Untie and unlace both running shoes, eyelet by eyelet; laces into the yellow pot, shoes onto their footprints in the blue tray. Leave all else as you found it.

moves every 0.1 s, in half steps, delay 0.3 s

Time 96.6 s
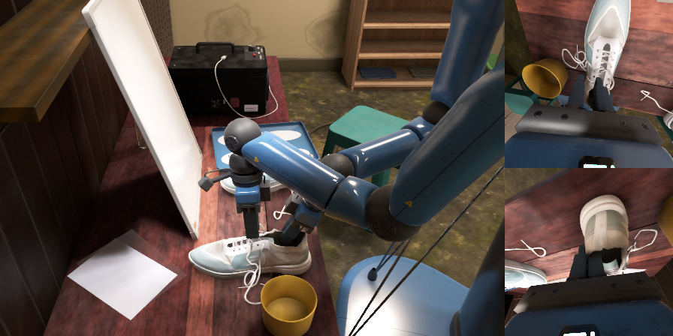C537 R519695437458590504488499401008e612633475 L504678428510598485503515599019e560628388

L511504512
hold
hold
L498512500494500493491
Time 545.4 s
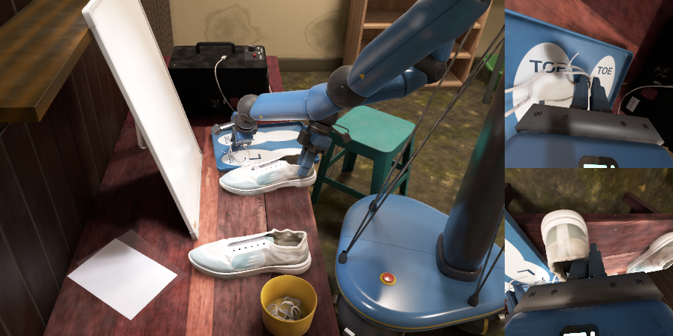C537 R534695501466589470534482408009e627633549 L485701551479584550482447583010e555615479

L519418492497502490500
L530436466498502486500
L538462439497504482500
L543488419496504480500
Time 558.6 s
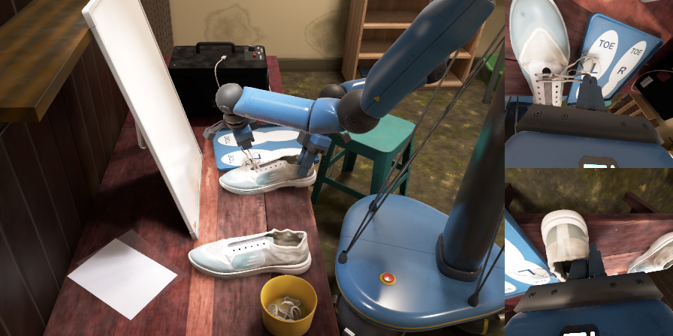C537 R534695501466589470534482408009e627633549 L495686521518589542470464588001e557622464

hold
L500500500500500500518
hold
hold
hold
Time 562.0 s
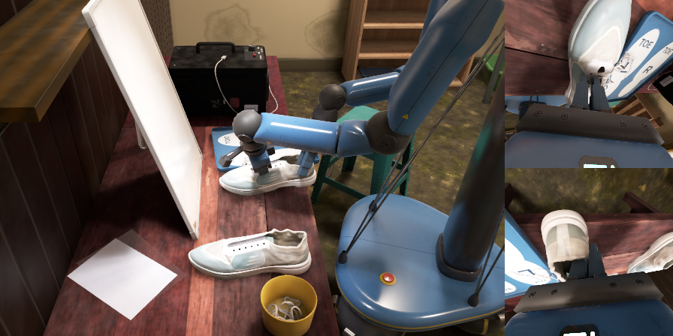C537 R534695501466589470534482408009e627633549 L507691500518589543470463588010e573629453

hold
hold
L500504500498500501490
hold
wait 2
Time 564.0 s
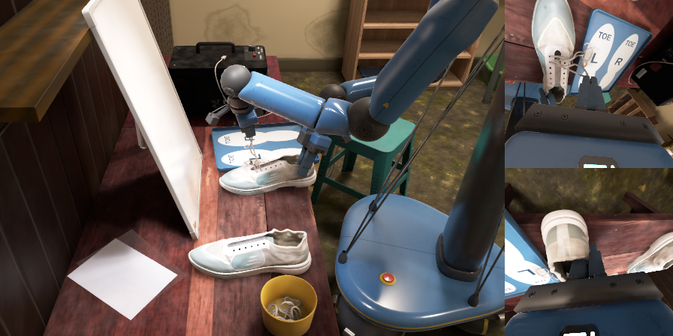C537 R534695501466589470534482408009e627633549 L496670518515590542471463589001e559623463

L489550520501500498500
L493528510
L497510503
hold
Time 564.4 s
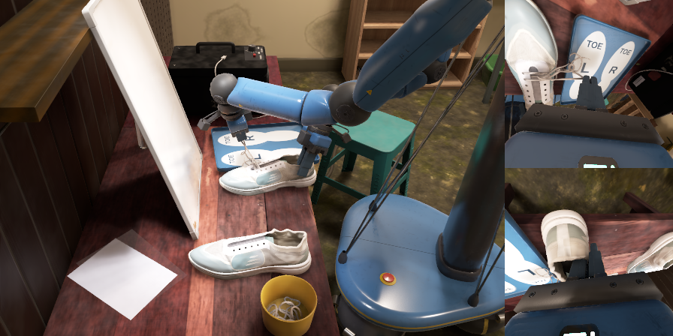C537 R534695501466589470534482408009e627633549 L491683526517589542471464588001e552618468

hold
L500500500500500500518
hold
hold
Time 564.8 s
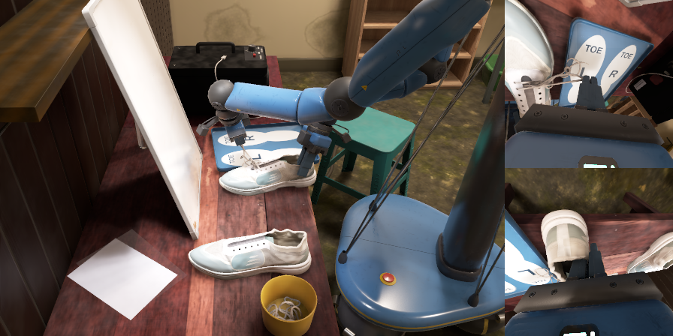C537 R534695501466589470534482408009e627633549 L490685527517589542470464588001e551617468

hold
hold
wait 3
L502494501
L512478505
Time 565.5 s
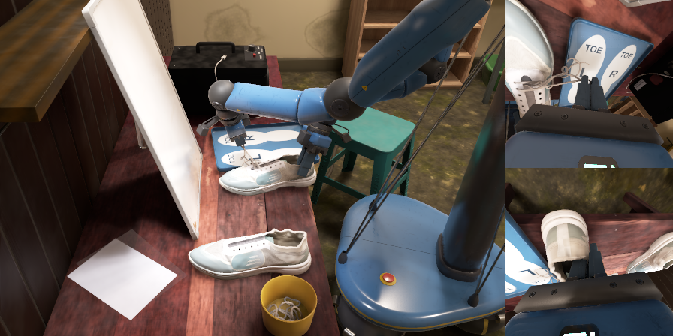C537 R534695501466589470534482408009e627633549 L490685527517589542470464588019e551617468

L525468499
L542476471
L555492445
L559504431
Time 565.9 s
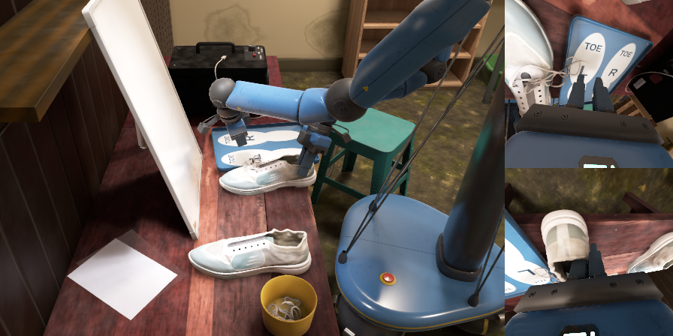C537 R534695501466589470534482408009e627633549 L492681528517589542471464588019e554619467

L558510427
L554510428499500498500
L549508438
L537508454
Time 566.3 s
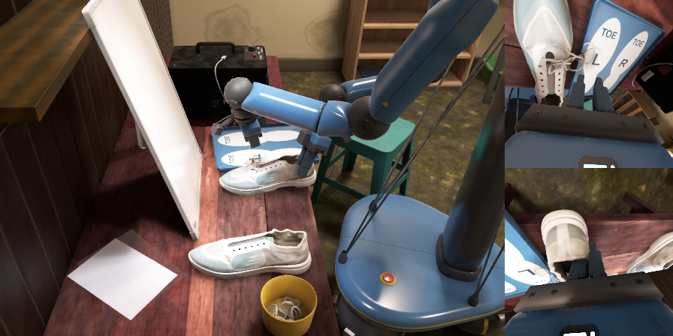C537 R534695501466589470534482408009e627633549 L504680515517589542471463588019e570628458

L523506470
L511502486
hold
hold
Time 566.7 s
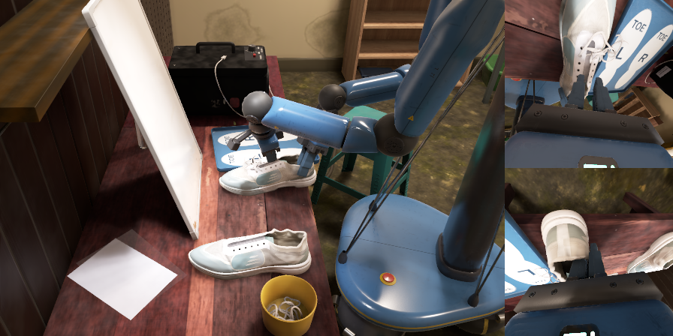C537 R534695501466589470534482408009e627633549 L514682503517589542470464588019e580631452

L498518501500500500491
L498534499
L493534498
L487528498
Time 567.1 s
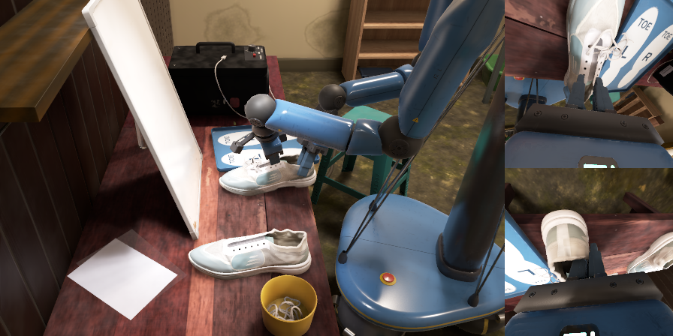C537 R534695501466589470534482408009e627633549 L514683502517589542470464588019e580631452

L480518497
L477510494
L476508495
L476506497
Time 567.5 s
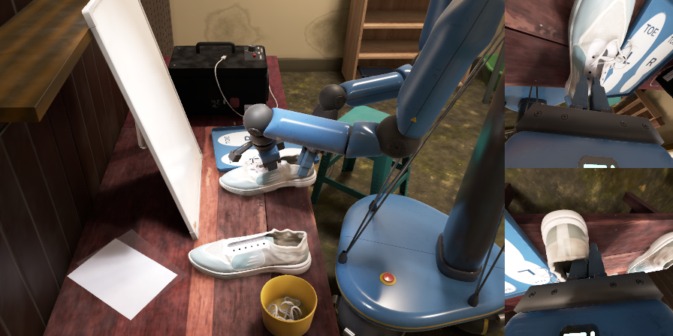C537 R534695501466589470534482408009e627633549 L512689501518589542470464588010e577631453

L486506496
hold
L500504500
hold
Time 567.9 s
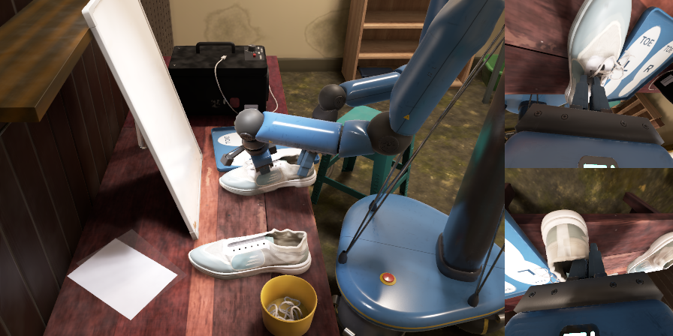C537 R534695501466589470534482408009e627633549 L507691500518589542470464588010e573629453

hold
L500504500499500498490
hold
hold
L501502502
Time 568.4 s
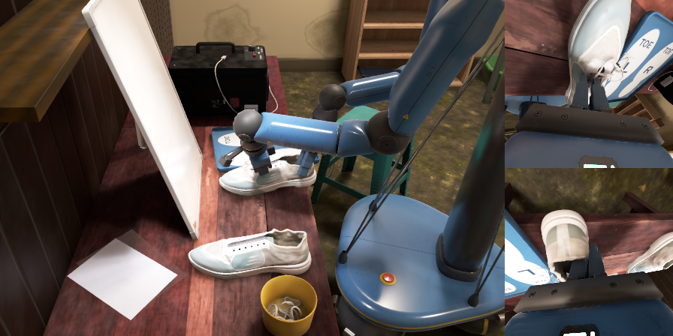C537 R534695501466589470534482408009e627633549 L507691500518589542470464588010e573629453

L501490502
L504468501
L501442496497500503500
L492420488491502505500
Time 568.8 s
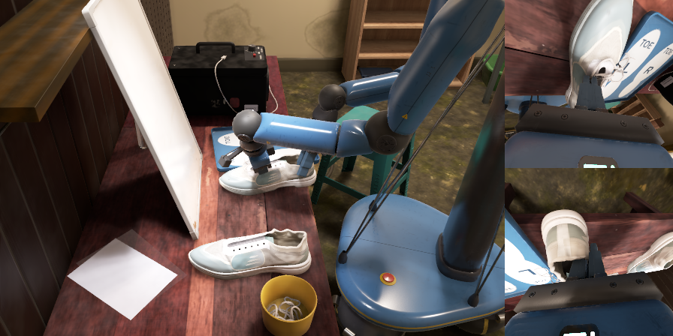C537 R534695501466589470534482408009e627633549 L507689500518589542470464588001e573629453

L487408483488502503500
L486404479487502504500
L486410479489500512500
L489418482496496522500
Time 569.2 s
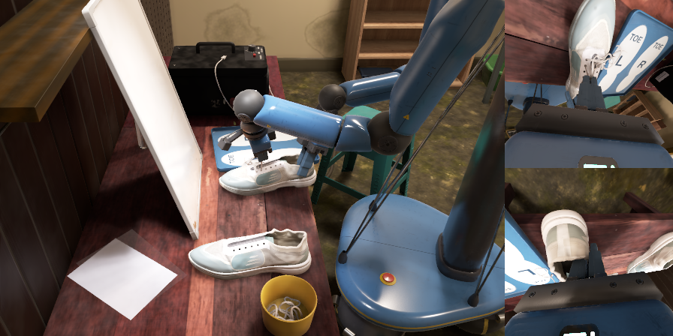C537 R534695501466589470534482408009e627633549 L506674498516591537472468590001e573629454

L489420482500492529500
L486418481503492532500
L484428473501494531500
L482450459495496526500
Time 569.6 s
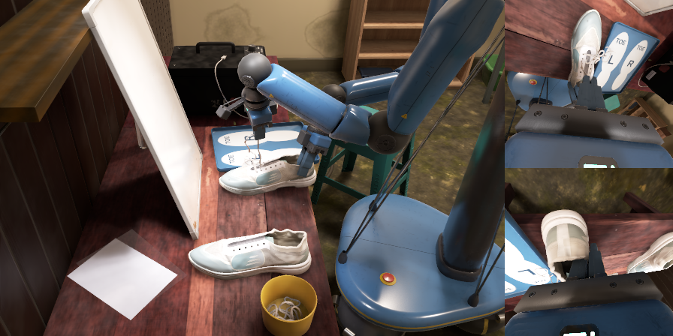C537 R534695501466589470534482408009e627633549 L503655494500594533474468591001e574630453

L477486444490498515500
L474530431485500500500
L474560424484504488500
L476568424485504484500
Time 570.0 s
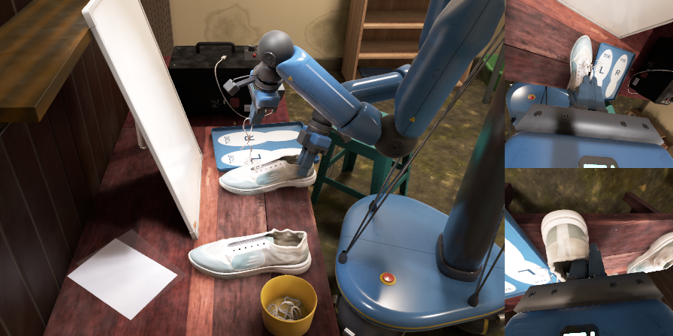C537 R534695501466589470534482408009e627633549 L499644485481593530477466591001e577631451

L477570430486504481500
L480574439486506475500
L484580451489506476500
L487586462493504483500
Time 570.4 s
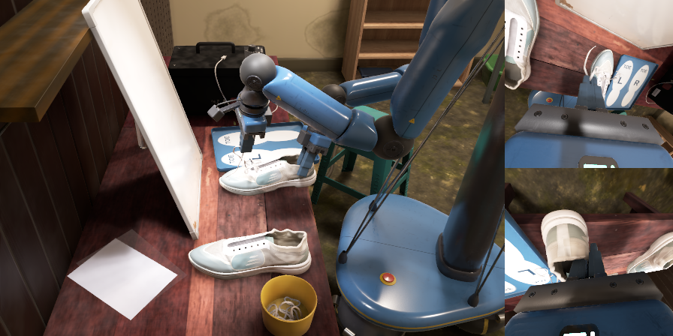C537 R534695501466589470534482408009e627633549 L493660466495598519477481595001e572629449

L492590471495502491500
L494594479495500497500
L495596483496500501500
L496592485497500503500
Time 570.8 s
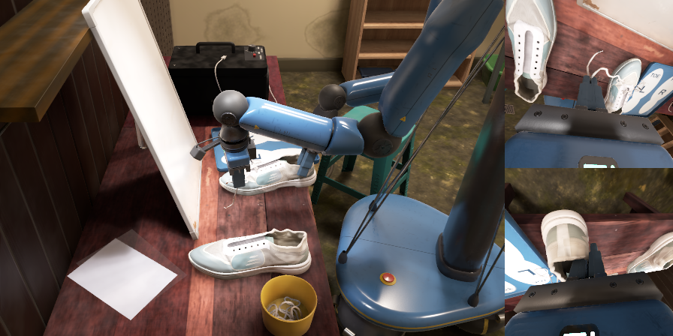C537 R534695501466589470534482408009e627633549 L491677459508599514478488597001e566627448

L496580487497500503500
L495560491
L496536495
hold
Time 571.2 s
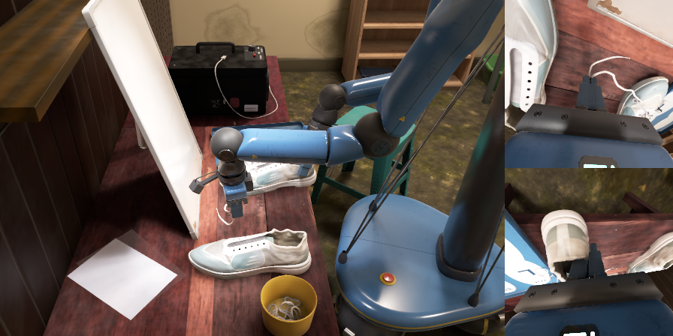C537 R534695501466589470534482408009e627633549 L490698455507599511478490597001e564627447

hold
L500500500
hold
hold
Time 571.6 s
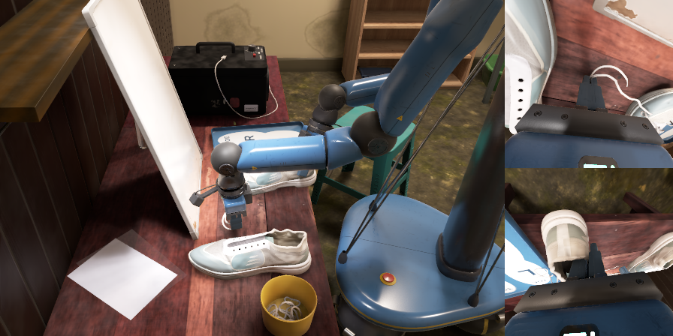C537 R534695501466589470534482408009e627633549 L489702455507599511478491597001e563626447

L500500500500500500510
L500500500500500500509
hold
hold
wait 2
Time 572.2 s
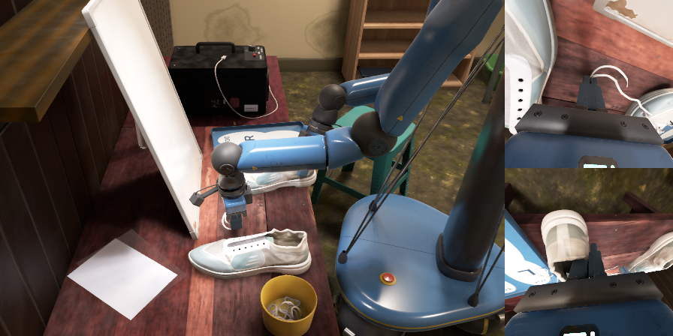C537 R534695501466589470534482408009e627633549 L489702455507599511478491597007e563626447

L502486499
L506462498502500499500
L510436497504500499500
L514414498505500496500
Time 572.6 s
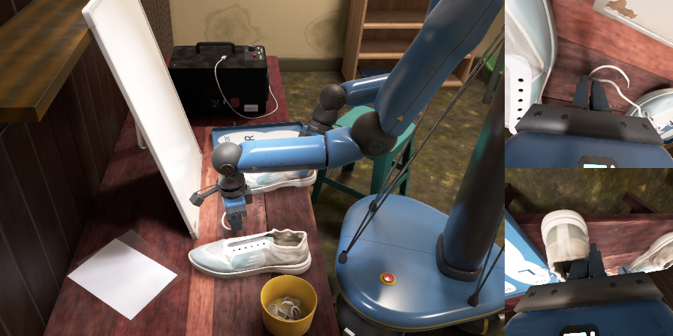C537 R534695501466589470534482408009e627633549 L490702455507599511478491597010e564627447

L522420517509498495500
L530444552513498494500
L536472581517498493500
L539492597519496492500
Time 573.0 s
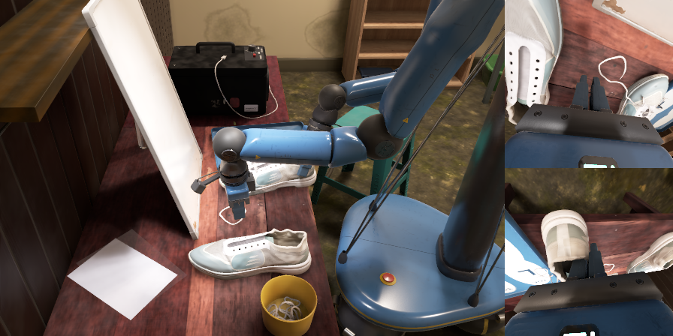C537 R534695501466589470534482408009e627633549 L492687455508599514478488597010e568628446

L538502603519496492500
L539506605518498491500
L539506605519498492500
L541506605519496492500
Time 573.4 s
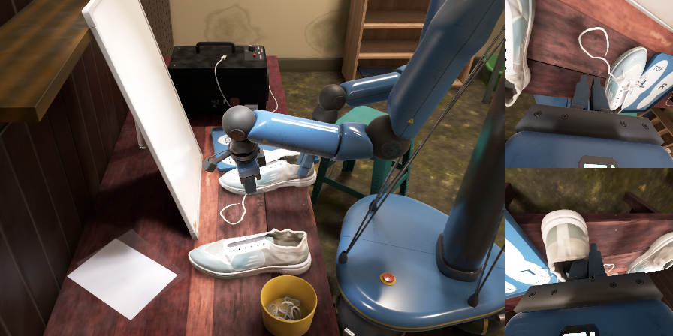C537 R534695501466589470534482408009e627633549 L501681476512595528474476593010e573630449

L533518586515496494500
L518540555512498497500
L499544525
L481530506
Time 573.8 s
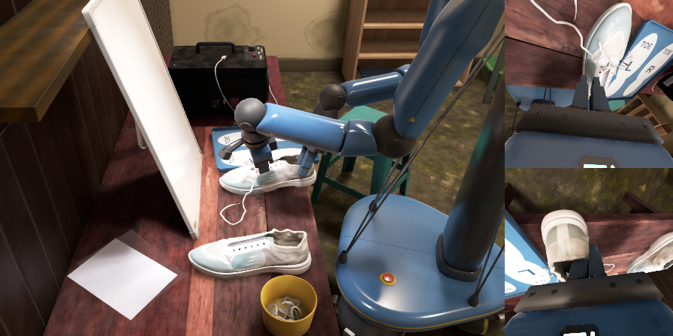C537 R534695501466589470534482408009e627633549 L509683496516591539471467590010e577630452

L472516496
L469510492
L476508495
L489508497500500500500
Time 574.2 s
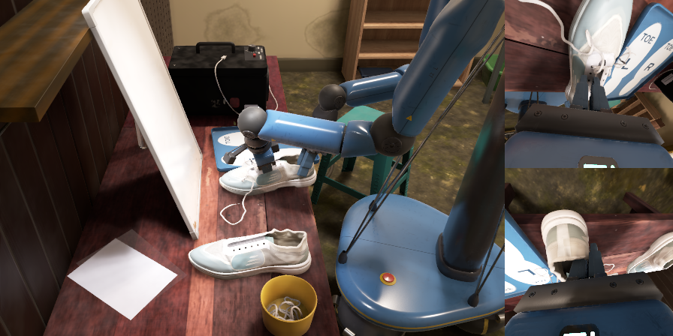C537 R534695501466589470534482408009e627633549 L508690501517589542470464588010e573629453

L496508499
hold
hold
L498508499498500501490
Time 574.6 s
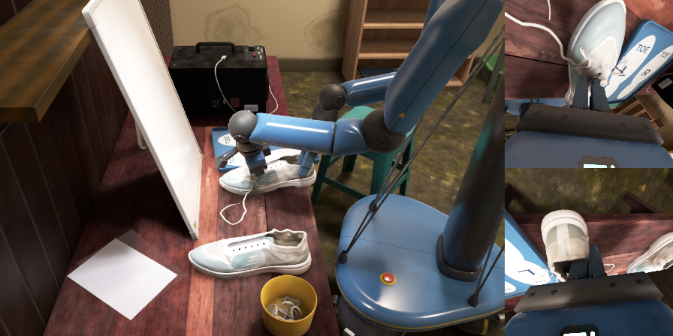C537 R534695501466589470534482408009e626633549 L504692500517589543470463588010e570628454

hold
hold
hold
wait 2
L502498501499498502500
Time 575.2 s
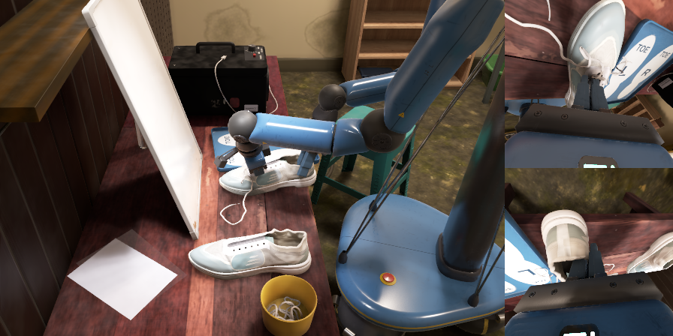C537 R534695501466589470535482408009e626633549 L504691500517589543471463588001e570628454

L504480507499498504500
L508470512498498509500
L512470511500500513500
L512480505501500510500
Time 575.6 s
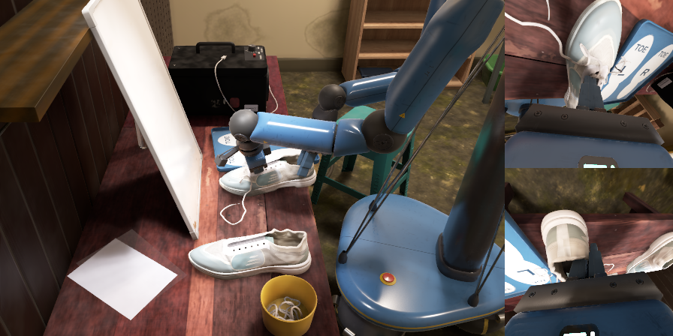C537 R534695501466589469535482408009e627633549 L504690500515589543471463588000e572629454

L505490503
hold
hold
hold
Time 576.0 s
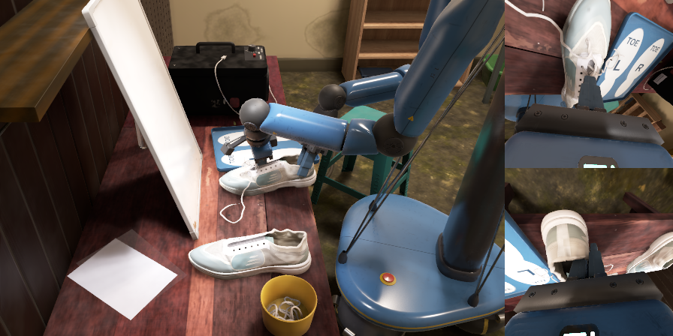C537 R534695501466589470534482408009e627633549 L506685502509590543473461588000e577631453

hold
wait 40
L501488498499500504500
L503474495498500509500
L504472493501500510500
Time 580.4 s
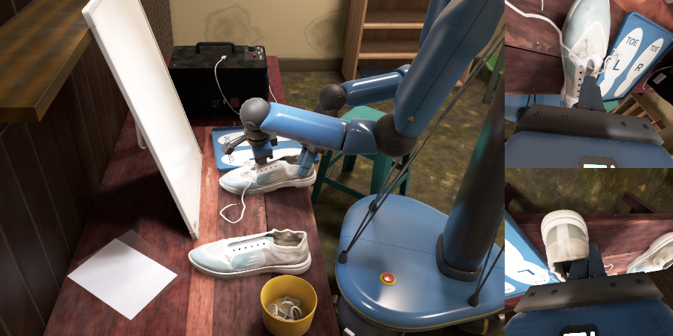C537 R534695501466589470534482408009e627633549 L506685502509590543473461588000e577630453

L502476493500500508500
L501486498
hold
hold
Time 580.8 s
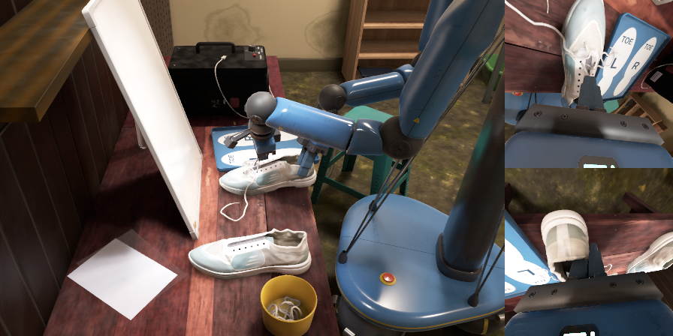C537 R534695501466589470534482408009e627633549 L507679501503591542476460588000e581631452

hold
hold
L502480485502498508500
L503458468504498513500
L506438455505498517500
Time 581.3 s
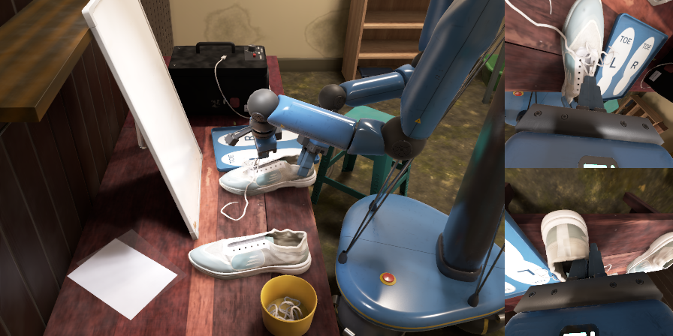C537 R534695501466589469534482408009e627633549 L507678500502591542476459588000e581631452

L505424444505496524500
L505416438505494526500
L507416438505496526500
L507416438505496526500
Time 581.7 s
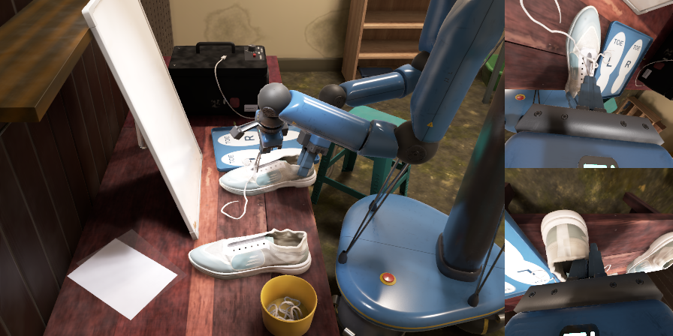C537 R534695501466589470535482408009e627633549 L508666491489588545480453586000e590633448

L507416438505496526500
L506416436507496525500
L506418434507496525500
L505420432507496523500
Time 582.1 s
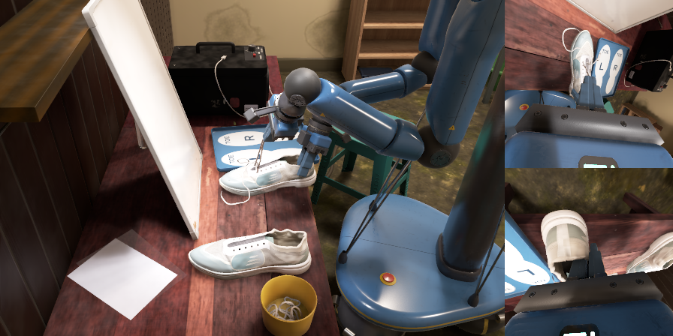C537 R534695501466589470535482408008e627633549 L510644475468581549488445583000e599633446

L507422429506494521500
L508426427506494521500
L507426425506496521500
L507428423508496521500
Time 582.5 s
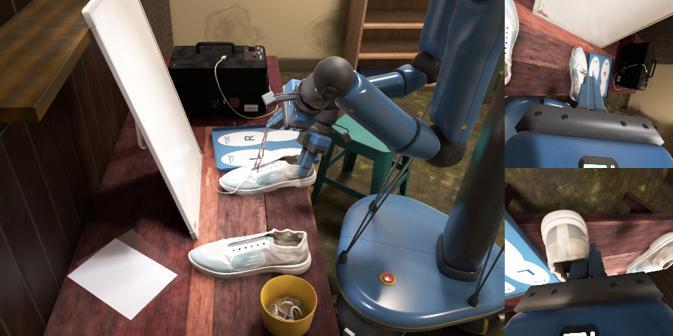C537 R534695501466589470535482408008e627633549 L511629462454572551495440580000e601633447

L506430421508496521500
L508432419508494521500
L509434416511492522500
L509436416511492522500
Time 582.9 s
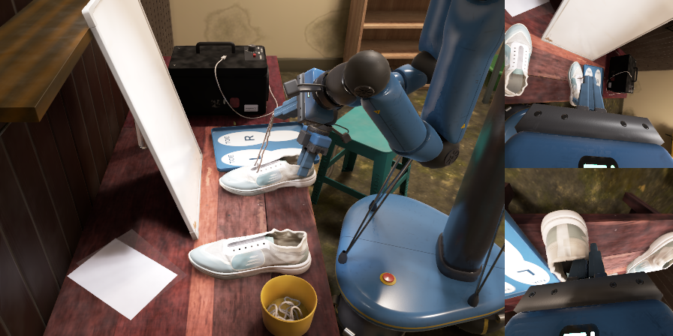C537 R534695501466589469535482408009e627633549 L513612444441561553502435576000e595633445

L508438414510494520500
L510438414509494518500
L510438414509496516500
L508438414510498514500
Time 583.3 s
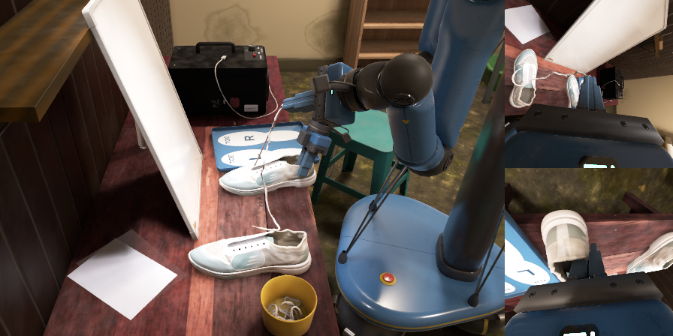C537 R534695501466589469534482408009e627633549 L516596423428544554510430571000e589632435

L508440414510500512500
L509442416507500510500
L509444422505500509500
L507456438504500507500
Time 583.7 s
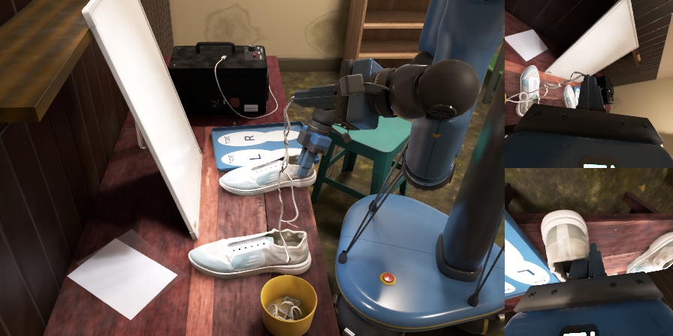C537 R534695501466589469534482408009e627633549 L518584406424534555516427567000e584627417

L504470457503500503500
L500484479
L498496494501500502500
hold
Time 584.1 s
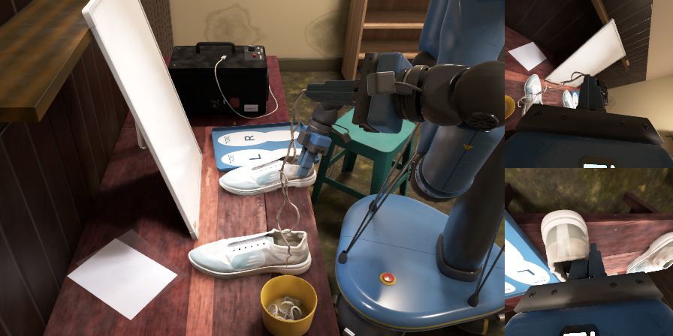C537 R534695501466589470534482408009e627633549 L520574392423528557520426564000e582621404

hold
hold
hold
hold
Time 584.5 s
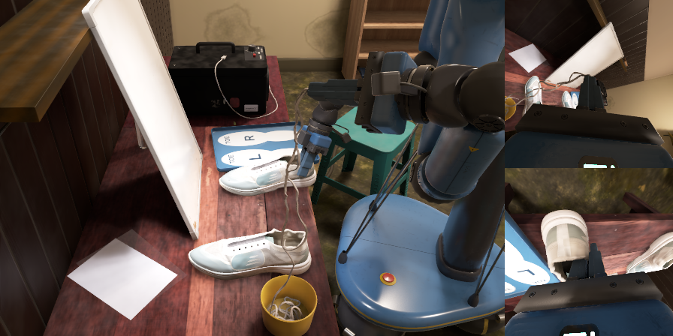C537 R534695501466589470534482408009e627633549 L520573391422527557521426564000e582621403

hold
hold
hold
hold
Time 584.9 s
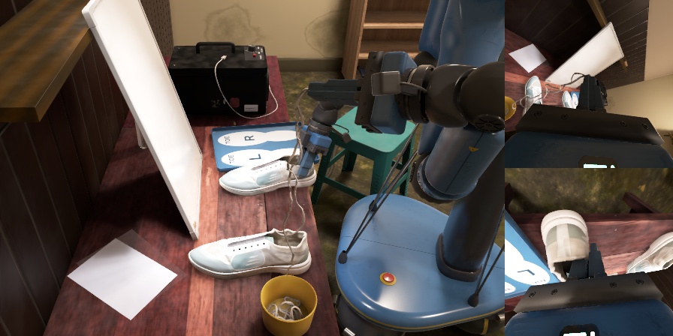C537 R534695501466589470534482408009e627633549 L520573391422527557521426564000e582621403

hold
hold
hold
hold
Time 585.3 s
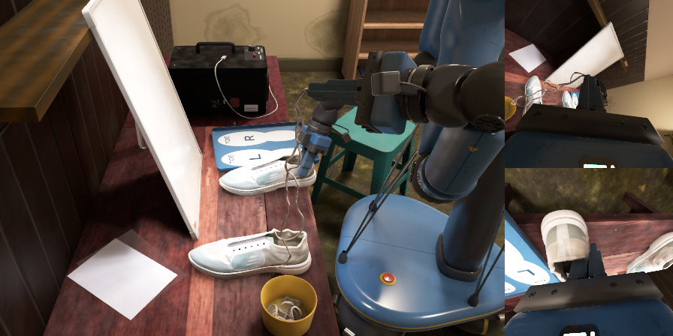C537 R534695501466589470534482408009e627633549 L520573391422527557521426564000e582621403

hold
hold
hold
hold
